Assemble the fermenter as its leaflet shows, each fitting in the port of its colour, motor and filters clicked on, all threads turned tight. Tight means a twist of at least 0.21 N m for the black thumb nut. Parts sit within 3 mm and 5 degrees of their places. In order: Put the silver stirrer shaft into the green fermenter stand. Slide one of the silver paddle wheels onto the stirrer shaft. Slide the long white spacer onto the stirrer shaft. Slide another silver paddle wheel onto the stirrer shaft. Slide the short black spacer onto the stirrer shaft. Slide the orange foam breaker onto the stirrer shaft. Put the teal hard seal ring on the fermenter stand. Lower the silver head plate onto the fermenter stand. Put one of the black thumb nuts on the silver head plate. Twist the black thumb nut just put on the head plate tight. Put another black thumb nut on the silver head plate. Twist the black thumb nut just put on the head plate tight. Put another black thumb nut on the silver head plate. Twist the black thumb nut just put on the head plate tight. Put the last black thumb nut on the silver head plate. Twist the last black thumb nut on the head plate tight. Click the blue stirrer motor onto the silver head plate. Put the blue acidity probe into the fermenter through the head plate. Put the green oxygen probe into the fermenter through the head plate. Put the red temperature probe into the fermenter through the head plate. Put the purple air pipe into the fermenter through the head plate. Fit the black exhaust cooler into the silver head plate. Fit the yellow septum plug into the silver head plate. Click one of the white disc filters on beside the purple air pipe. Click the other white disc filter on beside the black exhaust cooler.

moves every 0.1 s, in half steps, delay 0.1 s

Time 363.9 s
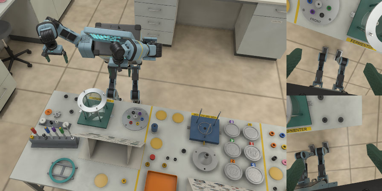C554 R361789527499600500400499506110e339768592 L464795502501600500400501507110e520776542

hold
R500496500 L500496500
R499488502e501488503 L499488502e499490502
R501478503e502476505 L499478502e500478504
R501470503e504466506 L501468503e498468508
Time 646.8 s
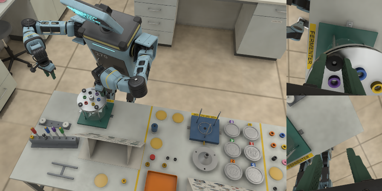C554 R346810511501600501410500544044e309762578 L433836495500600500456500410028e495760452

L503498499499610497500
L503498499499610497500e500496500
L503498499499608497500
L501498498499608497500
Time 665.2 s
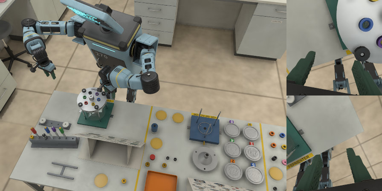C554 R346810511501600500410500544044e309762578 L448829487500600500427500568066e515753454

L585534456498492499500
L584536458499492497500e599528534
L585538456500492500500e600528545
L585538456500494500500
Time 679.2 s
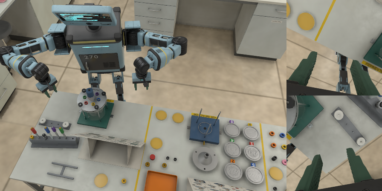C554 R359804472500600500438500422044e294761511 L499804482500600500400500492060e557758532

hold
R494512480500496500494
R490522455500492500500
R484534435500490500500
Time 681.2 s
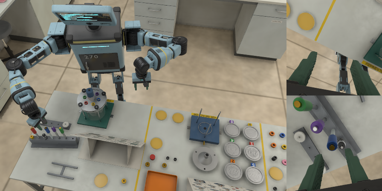C554 R349827427500600500461500408038e310771494 L499804482500600500400500492060e557758532

R512530497
R505532498
R502532501
R499530502
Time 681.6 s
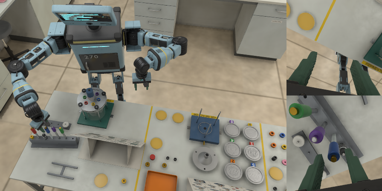C554 R351835426500600500461500408038e312774492 L499804482500600500400500492060e557758532

R500530500
R500526500e501504498
R500516500
R500504500
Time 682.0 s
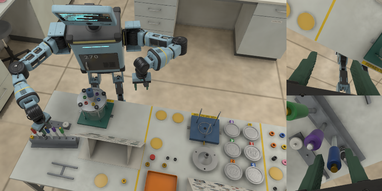C554 R351840426500600500461500408038e312776492 L499805482500600500400500492060e557758532

hold
R500500500500500500462
hold
R500500500
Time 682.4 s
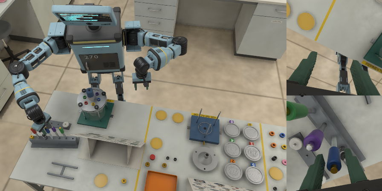C554 R351840426500600500461500408021e312776492 L499804482500600500400500492060e557758532

hold
hold
hold
R500470500
R500440500
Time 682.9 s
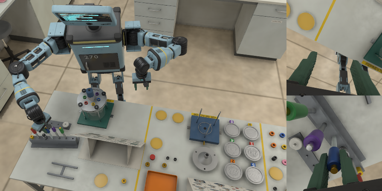C554 R351840426500600500461500408020e312776492 L499804482500600500400500492060e557758532

R501414498
R500402500
R502392501e504450502
R504394502e509450500
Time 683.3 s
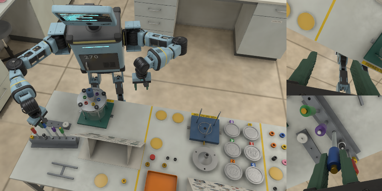C554 R351817426500600500461500408020e312766493 L499804482500600500400500492060e557758532

R505392503e512452499
R505396503e513456500
R507392503e519454498
R512394508e523452498
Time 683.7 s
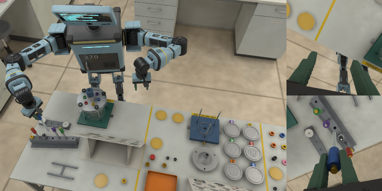C554 R352797427500600500461500408020e314759492 L499804482500600500400500492060e557758532

R535418525500498500500e514464502
R561442544500496500500e510472502
R575464558e506476505
R581468563500496500500e509464509
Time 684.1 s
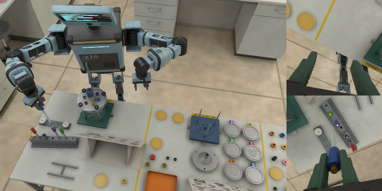C554 R361780434500600500463500407020e317750492 L499805482500600500400500492060e557758532

R583476564501494498500e515464505
R585480564
R585476564501496498500
R585476564503496499500
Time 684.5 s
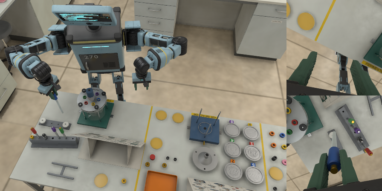C554 R381774450500600499466499406020e322742493 L499804482500600500400500492060e557758532

R585476564503496499500e538472494
R586476565500494500500e545468495
R584476566e546470495
R584476566501496498500e552474494
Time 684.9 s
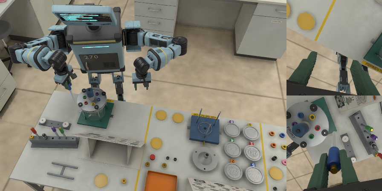C554 R400769464499600499469499405020e331736491 L499804482500600500400500492060e557758532

R583478564501496498500e557470496
R583486564501494498500e561472498
R576508558
R565534551500496500500
